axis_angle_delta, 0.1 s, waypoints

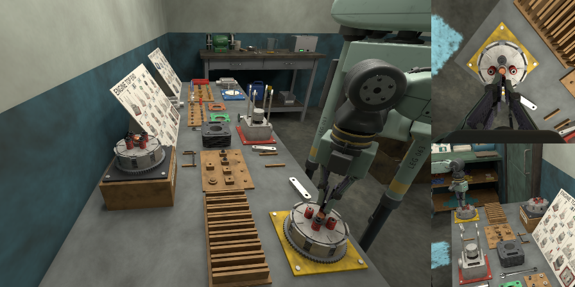R 511 39 104, 0 0 -100, 14 -99 0, 5. Base. Camera 903 116 431, -58 -64 -51, -75 67 1

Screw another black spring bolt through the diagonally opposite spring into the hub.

position: -0.1 0.0 0.0; rotation: 0.00 0.02 -1.00 29.0; gripper: 0.0
base: 0.0 0.0 0.0
